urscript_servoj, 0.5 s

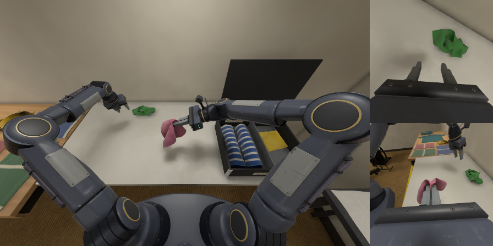R joints 2 27 16 106 52 50 -113, 435 40 244, -1 91 -41, 100 1 0, 3. L joints 37 44 42 66 -50 59 25, 640 398 148, 38 1 -93, 32 -94 13, 50. Torso joints 496. Base. Head 0 49. Camera 52 1 687, 66 0 -75, 0 -100 0
servoj([0.0291, 0.4788, 0.2855, 1.8494, 0.9033, 0.8713, -1.9802]) # right
rq_move(248) # right
servoj([0.6510, 0.7640, 0.7260, 1.1497, -0.8801, 1.0219, 0.4419]) # left
rq_move(138) # left
set_torso([0.496])
set_base([0.000, 0.000, 0.0000])
set_head([0.0013, 0.8508])

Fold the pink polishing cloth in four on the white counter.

servoj([0.0916, 0.5538, 0.3339, 1.8815, 1.0964, 0.8924, -2.1927]) # right
rq_move(255) # right
servoj([0.6510, 0.7630, 0.7263, 1.1500, -0.8798, 1.0225, 0.4419]) # left
set_base([0.000, 0.000, 0.0001])
set_head([-0.0016, 0.8504])
